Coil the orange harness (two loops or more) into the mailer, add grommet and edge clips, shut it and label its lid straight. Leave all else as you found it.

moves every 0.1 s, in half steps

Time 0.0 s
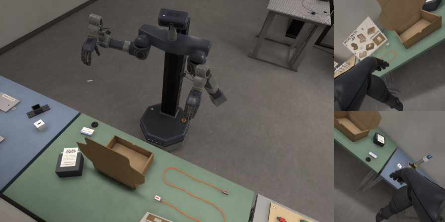C549 R395719542500600500464500407096t515488623i521606624m504606625r487607622l472604602e398729613 L548734453500600500536500593096t515512623i521394624m504394625r487393622l472396602e602745491

R501498503 L501500503
R501496503 L501496503
R502490501e501492498 L502490501e500492500
R502484501e501484498 L502482501e500484500
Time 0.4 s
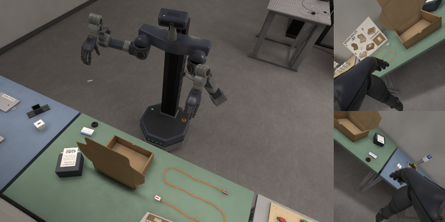C549 R395718542500600500464500407096t515488623i521606624m504606625r487607622l472604602e398728613 L548732453500600500536500593096t515512623i521394624m504394625r487393622l472396602e602744491

R501476503e498476499 L501476503e500478500
R501468503e498468499 L501468503e500470500
R503460503e500462500 L501462503e500462500
R501454503e499458496 L502456501e498458499
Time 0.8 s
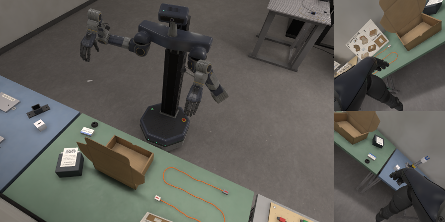C549 R395710542500600500464500407096t515488623i521606624m504606625r487607622l472604602e398721613 L548725453500600500536500593096t515512623i521394624m504394625r487393622l472396602e602737491

R501448503e500452494 L502448501e496450499
R502448501e499450496 L501446503e497450497
R502458501e501458498 L501458503e498460499
R501462503e501464498 L501464503e499464502
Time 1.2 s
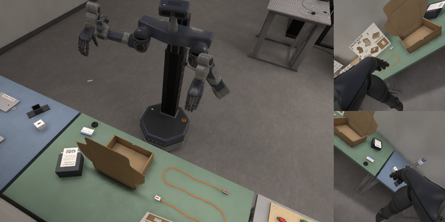C549 R395700542500600500464500407096t515488623i521606624m504606625r487607622l472604602e398711613 L548715453500600500536500593096t515512623i521394624m504394625r487393622l472396602e602726491

R501460503e500462500 L502462501e500462500
R504462501e501462498 L503460503e498462499
R503466503e499468497 L503466503e498468499
R501462503e499464497 L501464503e500464500
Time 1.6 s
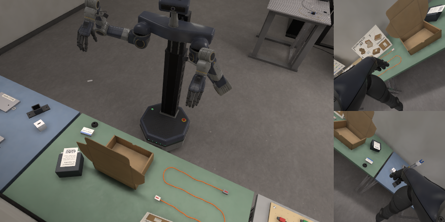C549 R395692542500600500464500407096t515488623i521606624m504606625r487607622l472604602e398703613 L548706453500600500536500593096t515512623i521394624m504394625r487393622l472396602e602719491

R502460501e500462500 L502462501e500462500
R502466501e500464500 L502464501e500466500
R501462503e499464497 L501460503e498462499
R501458503e499460497 L501460503e500460500
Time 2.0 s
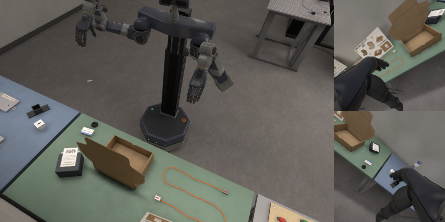C549 R395683542500600500464500407096t515488623i521606624m504606625r487607622l472604602e398694613 L548698453500600500536500593096t515512623i521394624m504394625r487393622l472396602e602710491

R501456503e501458498 L501458503e500458500
R503466503e500466500 L501466503e500468500
R503464503e499464497 L501462503e498466499
R502456501e499458497 L502456501e498458499
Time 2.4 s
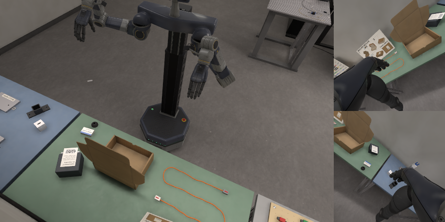C549 R395675542500600500464500407096t515488623i521606624m504606625r487607622l472604602e398686613 L548689453500600500536500593096t515512623i521394624m504394625r487393622l472396602e602702491

R502454501e501454498 L504454501e500456500
R501462503e500462500 L503462503e500464500
R501462503e499464497 L501462503e498464499
R501458503e499460497 L501458503e498460499
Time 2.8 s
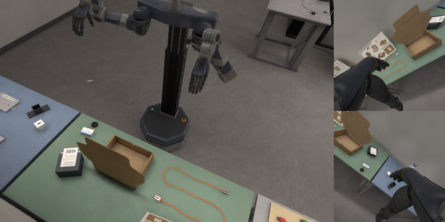C549 R395666542500600500464500407096t515488623i521606624m504606625r487607622l472604602e398677613 L548680453500600500536500593096t515512623i521394624m504394625r487393622l472396602e601693491

R503456503e500458500 L501458503e500458500
R503458503e500460500 L501460503e500460500
R501460503e499460497 L503460503e500460500
R502456501e499458497 L504456501e500458500
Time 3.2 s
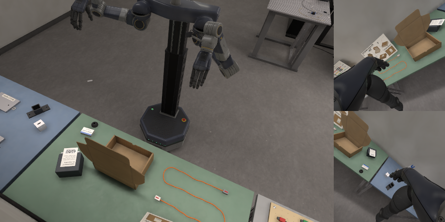C549 R395657542500600500464500407096t515488623i521606624m504606625r487607622l472604602e398668613 L548671453500600500536500593096t515512623i521394624m504394625r487393622l472396602e602684491

R504454501e499454497 L502454501e498456499
R503456503e500456500 L501454503e498456499
R501456503e500456500 L501456503e500456500
R501458503e501458498 L501458503e500458500
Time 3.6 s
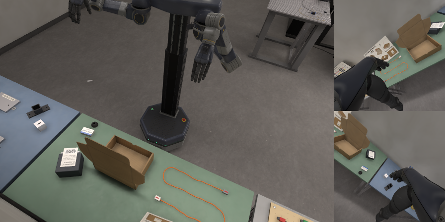C549 R395647542500600500464500407096t515488623i521606624m504606625r487607622l472604602e398658613 L548662453500600500536500593096t515512623i521394624m504394625r487393622l472396602e602674491

R501462503e499464497 L501464503e500464500
R501470503e500470500 L503470503e501470503
R504478501e499476502 L504478501e501478503
R503486503 L502486501e500486500
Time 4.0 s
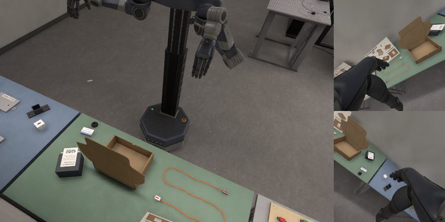C549 R395641542500600500464500407096t515488623i521606624m504606625r487607622l472604602e398651614 L548656453500600500536500593096t515512623i521394624m504394625r487393622l472396602e602667491

L501494503
hold
hold
hold
hold
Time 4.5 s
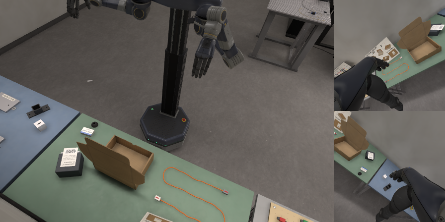C549 R395641542500600500464500407096t515488623i521606624m504606625r487607622l472604602e398650614 L548656453500600500536500593096t515512623i521394624m504394625r487393622l472396602e602666491

B504503499
B511508499
B519513498
B526518497
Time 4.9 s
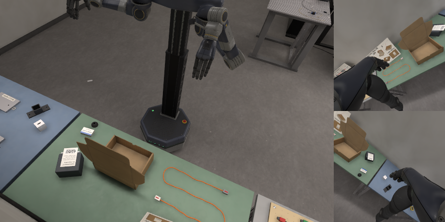C549 R396641537500600500463500407096t515488623i521606624m504606625r487607622l472604602e399650609 L549655447500600500537500593096t515512623i521394624m504394625r487393622l472396602e603666486

B533523496
B539527495
B544530495
B548533494
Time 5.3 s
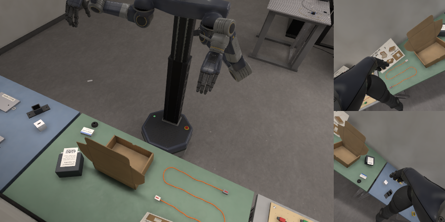C549 R401641516500600500462500407096t515488623i521606624m504606625r487607622l472604602e404650591 L552656424500600500538500593096t515512623i521394624m504394625r487393622l472396602e606666465

B551536494
B554537494
B555538493
B556538493
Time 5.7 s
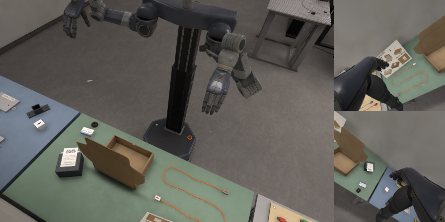C549 R406641491500600500460500408096t515488623i521606624m504606625r487607622l472604602e410650565 L555656396500600500540500592096t515512623i521394624m504394625r487393622l472396602e610666436

B555538494
B553537494
B550535494
R502498507 B546532494
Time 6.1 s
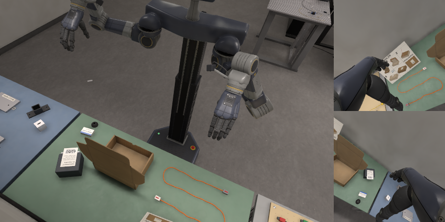C549 R411641465500600500458500409096t515488623i521606624m504606625r487607622l472604602e417650540 L558656367500600500542500591096t515512623i521394624m504394625r487393622l472396602e613666406

B542529495
B536526496
B530521496
B524516497
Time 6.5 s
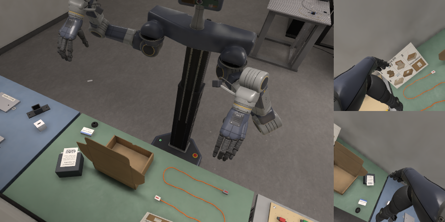C549 R414641448500600500457500410096t515488623i521606624m504606625r487607622l472604602e421650522 L560656349500600500543500590096t515512623i521394624m504394625r487393622l472396602e616666386

B517511498
B509506499
hold
hold
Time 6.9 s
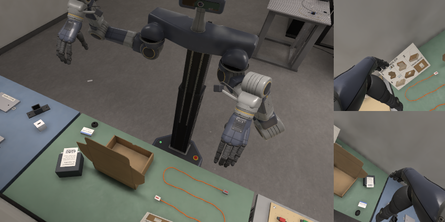C549 R414641445500600500457500410096t515488623i521606624m504606625r487607622l472604602e422650517 L560656345500600500543500590096t515512623i521394624m504394625r487393622l472396602e616666380

hold
hold
hold
hold
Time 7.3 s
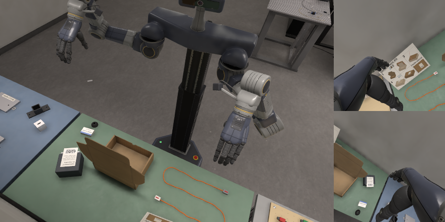C549 R413641446500600500457500410096t515488623i521606624m504606625r487607622l472604602e421650517 L559656346500600500543500590096t515512623i521394624m504394625r487393622l472396602e616666380

hold
hold
hold
hold
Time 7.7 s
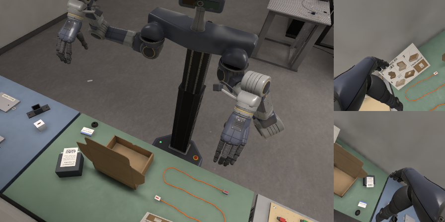C549 R414641446500600500457500410096t515488623i521606624m504606625r487607622l472604602e421650517 L559656346500600500543500590096t515512623i521394624m504394625r487393622l472396602e616666380

hold
Li501500500r500507501l500501500
Li502500500m501500500r500533498l502518507
Lm502500500r502561474l505549500
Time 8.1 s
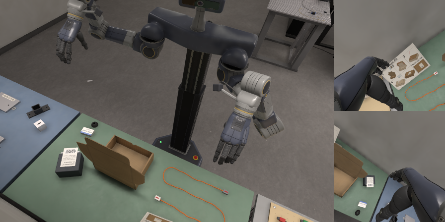C549 R414641445500600500457500410096t515488623i521606624m504606625r487607622l472604602e421650517 L559656345500600500543500590096t515512623i523395624m505394625r487419621l473409608e616666380

Li502500500r502553453l507561474
Lr504527453l505541452
Ll503513463
Lr500501492l500500483
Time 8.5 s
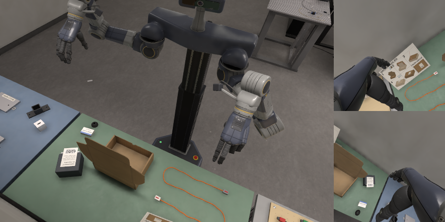C549 R414641446500600500457500410096t515488623i521606624m504606625r487607622l472604602e421650517 L559656346500600500543500590096t515512623i524395624m506394625r490460570l479462564e616666380

Lr500500498
Lr500500498l500499497
Ri501500500r500494501l500499500 Lr500500498l501500499
Ri502500500m501500500r500467498l502482507 Lr500500498l501500499
Rm502500500r502439474l505451500
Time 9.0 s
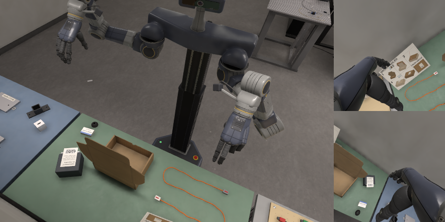C549 R414641445500600500457500410096t515488623i522605624m504606625r487593623l472599605e421650517 L559656345500600500543500590096t515512623i524395624m506394625r490460567l479461560e616666380

Rm502500500r502447453l507439474
Ri501500500r504473453l505459452 Lr500499499
Rr502494475l503487463
Rr500499492l500500483
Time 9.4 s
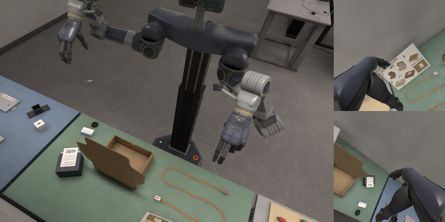C549 R414641446500600500457500410096t515488623i524605624m506606625r490540571l478538565e421650517 L559656346500600500543500590096t515512623i524395624m506394625r490460566l479461560e616666380

Rr500500495l500501495
R511514493496494505500t500507501i500489501m500492500e504508512 L509518499495500509500t500493501i500510501m500508500e521528513
R526544473487482513500t500512501i500485501m500488500e510528537 L523554493482502528500t500488501i500515501m500512500e546598543
R541564459479474518500t500513501i500487500m500488500e514554541 L537580490473500542500t500487501i500513500m500512500e550654576
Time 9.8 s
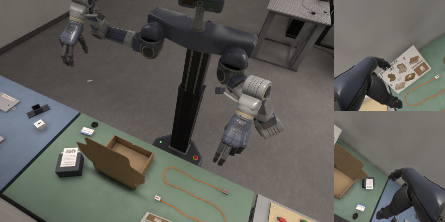C549 R415646442496600496463495407087t515495624i524594626m506599625r490540567l478539560e423653521 L561661344491599494543509590087t515505624i524405626m506401625r490460566l479461560e621676384

R548566457478472520500t500512500i500489500m500488500 L541584493471494543500t500488500i500511500m500512500
R546564459481474519500t500513500i500488500m500488500 L538582494471490536500t500487500i500512500m500512500
R539564460482476517500t500512500i500488500m500488500e506592483 L529582495473484531500t500488500i500512500m500512500
R536562464484476516500t500512500i500490500m500488500 L523580500473476523500t500488500i500511500m500512500
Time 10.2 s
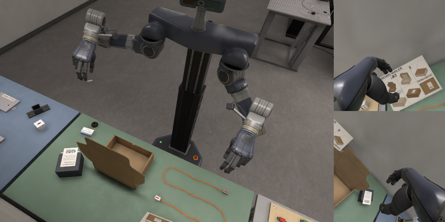C549 R425660432484597479484477404055t515511624i524579625m506583625r490540566l478539560e424671522 L568679341465589471529540587055t515489624i524421625m506417625r490460566l479461560e622710408

R534558467486478516500t500509500i500495500m500493500 L520576505475470517500t500491500i500505500m500506500
R536556468488480517500t500502500i500497500m500495500 L518574508477468511500t500498500i500503500m500505500
R540554469490480518500t500502500m500497500 L519574513480466504500t500498500m500503500
R543554468490480516500t500506499i500495499m500496499r500501499l501500499 L518574515483464500500t500493499i499505499m500504499r500500499l500499499
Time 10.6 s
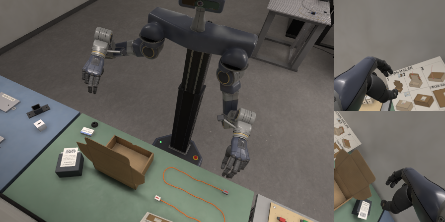C549 R432673424476592468503467406041t515518624i524573625m506575625r490540566l478539560e428687519 L572695342468579447505557582041t515482624i524426625m506425625r490460566l479461560e602731437

R545556467492480516500t500502500i500499500m500499500r500501500e528560493 L519578519485464495500t500498500i500501500m500501500r500501500l500499500
R548560464494480519500i500501500e530556491 L518582523487468489500i500499500r500501500
R551564462493482521500e534556488 L518588527490474486500r500500501e395472627
R559570457497482522500 L521596532494486479500r500499500e435466604
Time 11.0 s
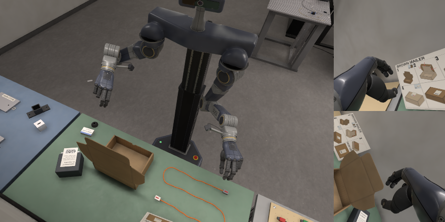C549 R442686415469586459521464409038t515520624i524573625m506573625r490541566l479539559e435700517 L576713346487574434490565575038t515480624i524427625m506426625r490460566l479460560e576730467

R569574454498484525500 L528602537502500475500
R572572455500490525500 L535600533510514476500
R570568456501494522500 L538596530516526478500
R568568456504498520500 L542594525524532479500
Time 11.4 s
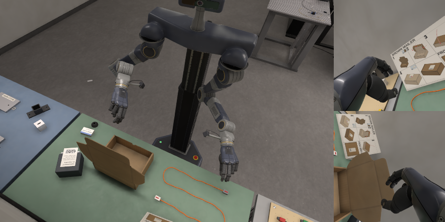C549 R456702405458579456535469412038t515520624i524573625m506573625r490541566l479539559e442711509 L583735353495579439509561579038t515480624i524427625m506426625r490460566l479460560e578726479

R571572454505504523500 L546594520532538479500
R573576453506510521500 L551594511542538483500
R574576451505514516500 L554594504550532483500
R571574453504518512500 L556592498556524485500
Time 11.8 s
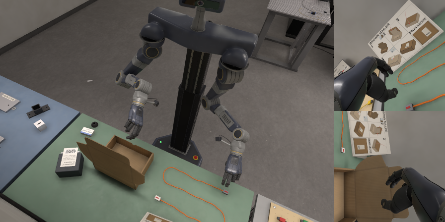C549 R471719395445574462534478408038t515520624i524573625m506573625r490541566l479539559e453722495 L593757357495594467538532587038t515480624i524427625m506426625r490460566l479460560e583731466

R568570456506522508500 L557588494559516488500
R565568459505526504500e551516425 L546566495548508491500
R561566458503528497500e536502419 L522530499523504493500
R557566456501528492500e530490413
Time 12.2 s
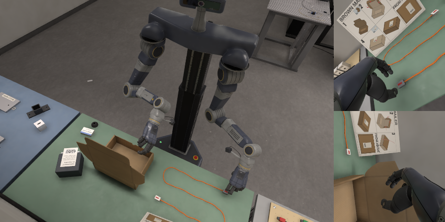C549 R486734385437574477516483403038t515520624i524573625m506573625r490541566l479539559e465726478 L603772356500600500546500589038t515480624i524427625m506426625r490460566l479460560e587733447

R558568454501530484500e531484409 L499496504
R558570448503532473500e537478409 L499496504
R558572442502532465500
R554572436498532455500
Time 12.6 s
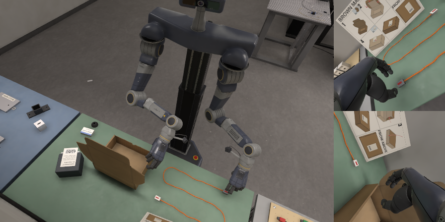C549 R498751374448585493489485402038t515520624i524573625m506573625r490541566l479539559e474722459 L603771357500600500547500588038t515480624i524427625m506426625r490460566l479460560e587733447

R548570434497532448500
R542568434496530444500
R537564435497528440500
R530556443496524444500
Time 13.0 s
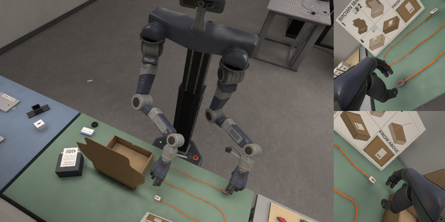C549 R510767359485599501461495408038t515520624i524573625m506573625r490541566l479539559e482717449 L603771357500600500547500588038t515480624i524427625m506426625r490460566l479460560e587733447

R517532468495514466500
hold
hold
R499496502498500499500
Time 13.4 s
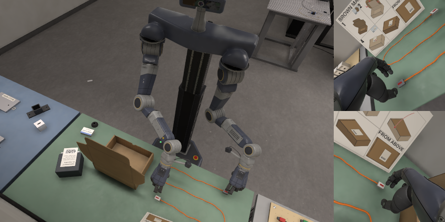C549 R513771355500600500455500411038t515520624i524573625m506573625r490541566l479539559e484716447 L603771357500600500547500588038t515480624i524427625m506426625r490460566l479460560e586733447

R499498502
hold
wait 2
L499496504
R496498505
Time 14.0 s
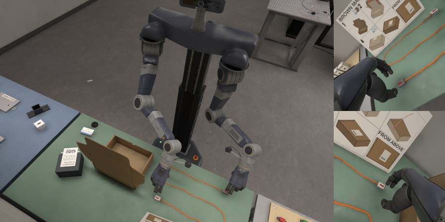C549 R513771354500600500455499411038t515520624i524573625m506573625r490541566l479539559e484716447 L603771357500600500547500588038t515480624i524427625m506426625r490460566l479460560e586733447

hold
R499498504 L499498504
hold
hold
R494512492 L497514501500498500500
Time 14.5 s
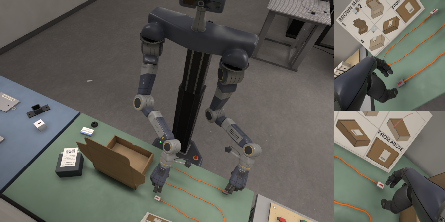C549 R512772354500600500455499411038t515520624i524573625m506573625r490541566l479539559e484716447 L603771357500600500546500589038t515480624i524427625m506426625r490460566l479460560e586733447

R488532475500498500500 L497538497500496500500
R484544465 L498552495500494500500
R483548463500498500500 L498552495
R486546472 L496544499500498500500
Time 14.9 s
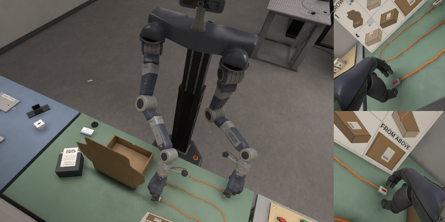C549 R509782346499600500456500410038t515520624i524573625m506573625r490541566l479539559e488711441 L602782355500600500544500590038t515480624i524427625m506426625r490460566l479460560e586733448

R491538484498498499500 L497536501500498500500
R496532494 L499530504
R497528501 L499526504
R499520504 L499518504
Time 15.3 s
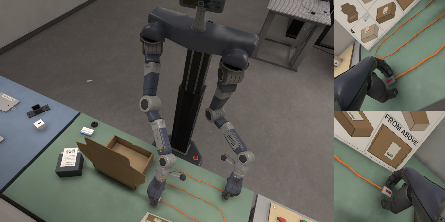C549 R508789345500600500457500410038t515520624i524573625m506573625r490541566l479539559e493708438 L602789355500600500543500590038t515480624i524427625m506426625r490460566l479460560e586733448

R499508504 L499506502
hold
Rt501501500 Lm501500500
Rm500499500 Lt500499500m501501500
Rt501505500i500496500m500495500 Lt500495500i500504500m500505500
hold
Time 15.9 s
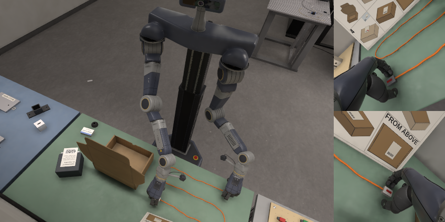C549 R508789345500600500457500410037t514520624i524572625m506572625r490541566l479539559e494707437 L602789355500600500543500590037t515480625i524428625m507428625r490460566l479460560e586733448

Ri500496500m500495500 Li500505500m500505500
Rt500505500i500496500m500495500 Lt500494500i500504500m500505500
Rt500505500i500496500m500495500 Li500504500m500505500
Rt501506500i500496500m500495500 Lt500494500i500504500m500505500
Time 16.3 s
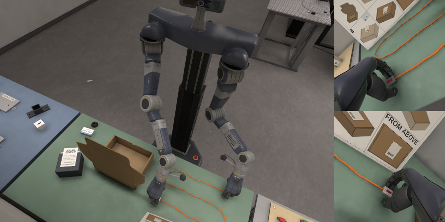C549 R509789345500600500457500410028t514523625i524566625m506565625r490541566l479539559e494707437 L602789356500600501543499590028t515477625i524434625m506435625r490460566l479460560e586733448

Rt501507500i500495500m500495500 Lt500493499i500505500m500505500
Rt501507500i500495500m500495500 Lt500492499i500505500m500505500
Rt500508499i500495500m500495500 Lt500492499i500505500m500505500
Rt500508499i500495500m500495500 Li500505500m500505500
